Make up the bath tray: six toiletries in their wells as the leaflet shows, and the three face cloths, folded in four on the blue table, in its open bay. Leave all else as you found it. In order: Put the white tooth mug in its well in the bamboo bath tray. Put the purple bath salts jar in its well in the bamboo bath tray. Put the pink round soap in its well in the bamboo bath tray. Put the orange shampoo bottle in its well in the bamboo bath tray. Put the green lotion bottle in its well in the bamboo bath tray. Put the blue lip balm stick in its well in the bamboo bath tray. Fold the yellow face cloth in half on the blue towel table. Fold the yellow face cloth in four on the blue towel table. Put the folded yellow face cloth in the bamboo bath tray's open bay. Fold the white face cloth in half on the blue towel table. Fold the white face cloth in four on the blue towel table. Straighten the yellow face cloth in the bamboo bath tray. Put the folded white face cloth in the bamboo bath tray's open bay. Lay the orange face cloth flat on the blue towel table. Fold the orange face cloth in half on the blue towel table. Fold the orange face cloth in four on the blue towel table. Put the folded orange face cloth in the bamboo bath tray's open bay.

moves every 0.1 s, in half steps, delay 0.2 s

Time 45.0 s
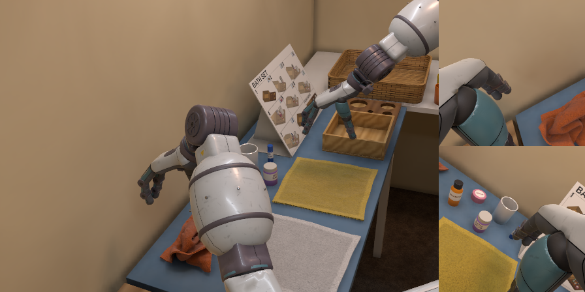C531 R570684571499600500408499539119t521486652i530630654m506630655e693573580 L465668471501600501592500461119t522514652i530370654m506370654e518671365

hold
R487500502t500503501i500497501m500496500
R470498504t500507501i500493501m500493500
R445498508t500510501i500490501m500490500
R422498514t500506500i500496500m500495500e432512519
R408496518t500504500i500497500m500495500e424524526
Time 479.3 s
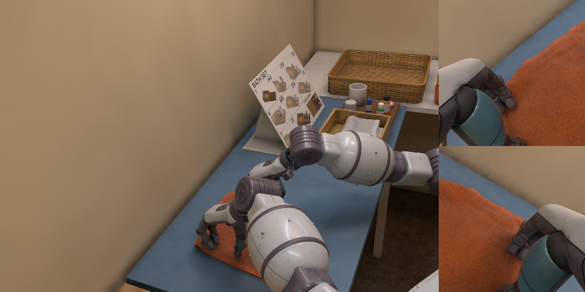C531 R517719529499600501417499555053t521521653i530594655m506594655e648703533 L489719486499600501584502445053t522478654i530406655m506405655e549668361

R500506500 L500508500
R500508500 L500508500
R500510500t500501500 L500508500
L500508500
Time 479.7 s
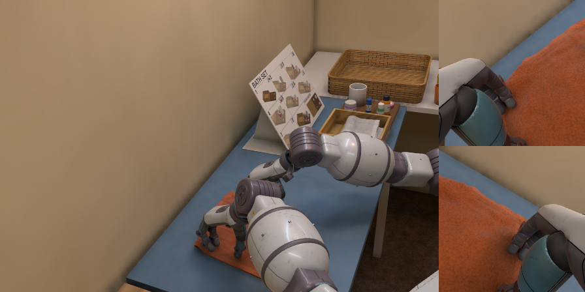C531 R517720529499600501417499555053t521521653i530594655m506594654e648703533 L489721486499600501584502445053t522478654i530406655m506405655e549669361

R500508500
Rt501501500
L499508502t500500499
hold
hold
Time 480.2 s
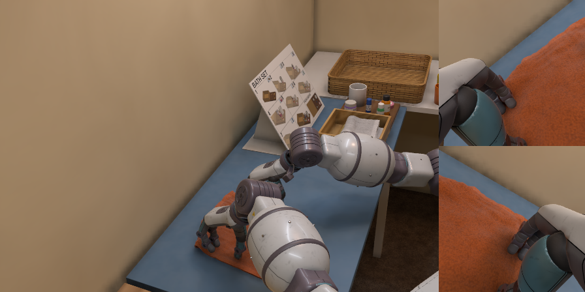C531 R517720529499600501417499555052t521522653i530594655m506594654e648703533 L489721486499600501584501445053t521479653i530406655m506405655e549669361

hold
Li500501500
Lm501501500
Lt500499501
Rt500504500i500496500m500496500 Lt500497501i500504500m500504500
R499506502t500505500i500495500m500495500 Lt500496501i500505500m500505500
Ri500495500m500495500 L498508499t500495500i500505500m500505500
R499508502t500505500i500495500m500495500 L498508499t501494500i500505500m500505500
Rt500504500i500495500m500495500 Li500505500m500505500
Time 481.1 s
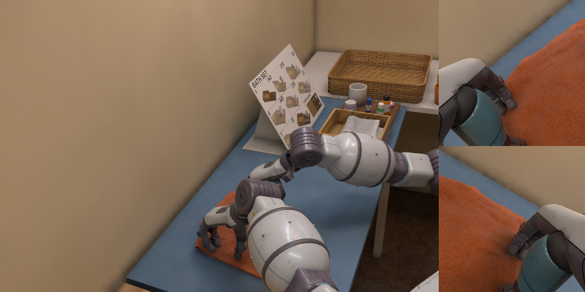C531 R517720529499600501417499555046t521524653i530591655m506591654e648703533 L489721486499600501584501445048t521478654i530410655m506410654e549669361

Rt500505500i500495500m500495500 Lt500494500i500505500m500505500
Rt500505500i500495500m500495500 Lt500494500i500505500m500505500
Rt500505500i500495500m500495500 Lt500494500i500505500m500505500
Rt500506500i500494500m500495500 Lt500494500i500506500m500505500
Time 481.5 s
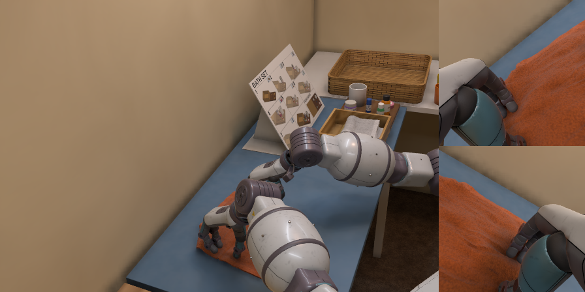C531 R517720529499600501417499555037t521527653i530585655m506585654e648703533 L489721486499600501584501445038t521474654i530416655m506416654e549669361

Rt500506500i500494500m500495500 Lt500493500i500506500m500505500
Rt500506500i500494500m500495500 L500506500t500493499i500506500m500505500
Rt501506500i500494500m500495501 Lt500493499i500506500m500505500
Rt501507499i500494499m500495500 L497508501t501493500i500506500m500505500
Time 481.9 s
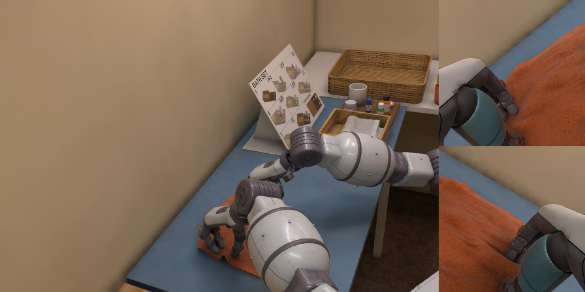C531 R517720529499600501417499555026t521532654i530579655m506578654e648703533 L489721486499600501584501445026t521468654i530422655m506422654e549669361

Rt500507500i500494500m500495500 Li500506500m500505500
R500508500t500506500i500495500m500494500 Lt500495500i500507500m500505500
Rt500505500i500495500m500495500 L500508500t500494500i500507500m500505500
Rt500506500i500494500m500495500 Lt500493499i500507499m500505500
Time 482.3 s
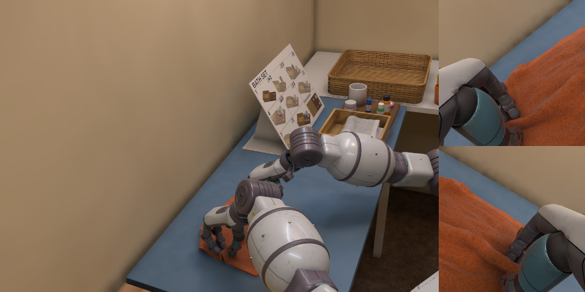C531 R517720529499600501417499555014t521538653i530573655m506573654e648703533 L488721486499600501584502445014t521462654i530428655m506427654e549669361

Rt500507500i500494500m500495500 Lt500493500i500507499m500505500
Rt500507500i500494500m500495500 Lt500495500m500505500
Rt500503499i500493499m500494500 Lt500498499m500505500
Rt501510497m500497498 Lt500494498m500501499
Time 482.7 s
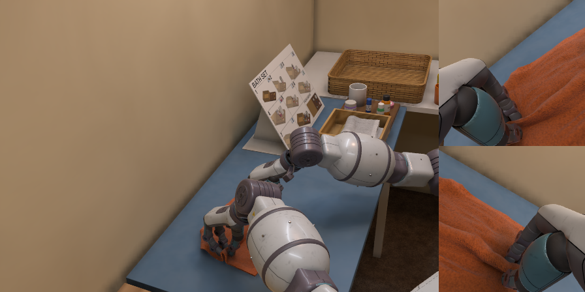C531 R517720529499600501417499555004t521542655i530567656m506566655e648703533 L489721486499600501584502445003t521458654i530435656m506434655e549669361

Rt501520494i499487495m501494497 L500510500t501485496i499510497m500503498
Rt502529490i499483493m501492495 Lt502476493i499515494m500506497
Rt503531489i499481492m501491496 Lt503470490i499519492m500508496
L498508499
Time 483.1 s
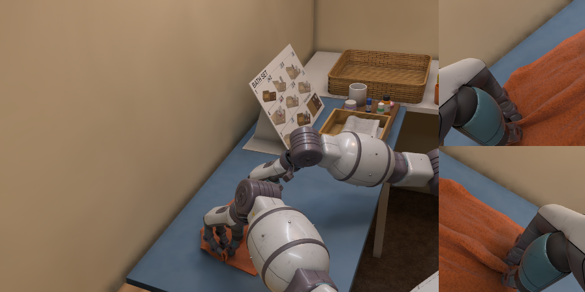C531 R517720529499600501417499555001t521544654i530565656m506564655e648703533 L489721486499600501584502445001t521458654i530437655m506436654e549669361

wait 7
L500510500
hold
hold
L498508499
hold
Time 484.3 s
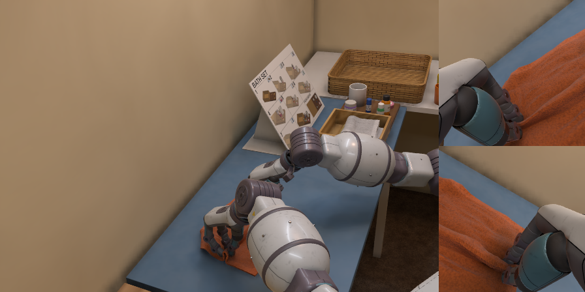C531 R517720529499600501417499555000t522545654i531565656m506564655e648703533 L489721486499600501584502445000t521457654i532439654m505437654e549669361

hold
hold
hold
L498510499
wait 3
R498498499 L500500500
R501486498 L501488498
R501470498 L504472497
R504456497 L506456497
R506450494 L509450496
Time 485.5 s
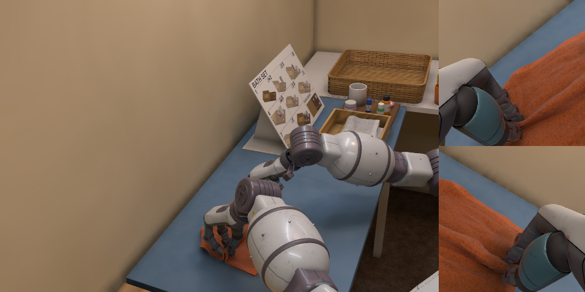C531 R517719528499600501417499555000t522545654i531565656m506564655e648703533 L489719486499600501584501445000t521457654i532439654m505437654e549669361

R507452492 L507450495500502500500
R508454493500500500500 L507452495
R509454491 L510454494e490478490
R512456491 L516456493
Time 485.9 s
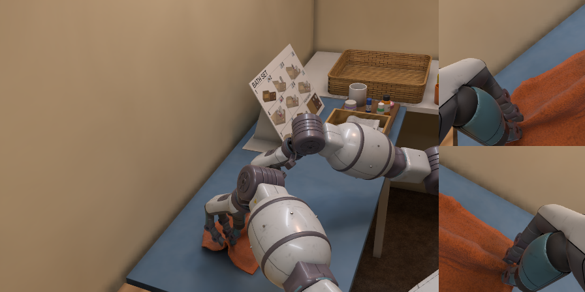C531 R518709527499600501417498555000t522545654i531565656m506564655e645702534 L490709485498600501583502445000t521457654i532439654m505438654e548666359

R516456488 L517454489
R518458487 L520456488
R519458486500500500500 L520458488
R518458487e491494509 L520458488
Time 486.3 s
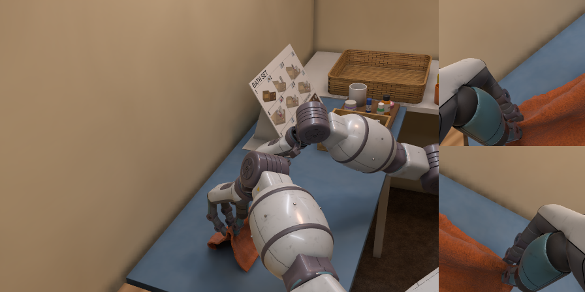C531 R521698525498600501417498555000t522545654i531565656m506564655e643701534 L494699483498600501583502445000t521457654i532439654m505438654e546662356

R518458487 L520458488
R518456487 L520456488
R518458487 L520458488
R516466488 L516466488e494482490
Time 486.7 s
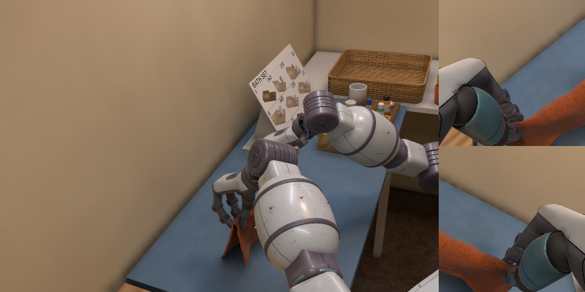C531 R525691523498600501417498555000t522545654i531565656m506564655e641700535 L497691481498600501583502445000t521457654i532439654m505438654e545660354

R511476492 L511476492e495484493
R505488496 L505486498
hold
R500502500 L500502500
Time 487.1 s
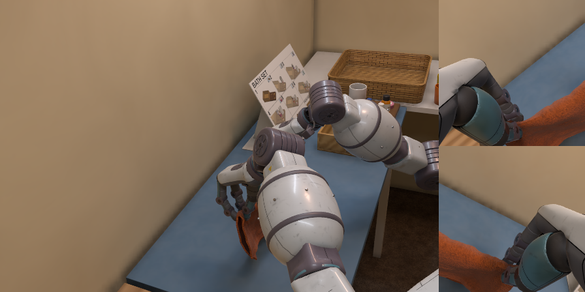C531 R528684521498600501417498555000t522545654i531565656m506564655e639698535 L500684479498600501583502445000t521457654i532439654m505438654e544657352

hold
hold
hold
hold
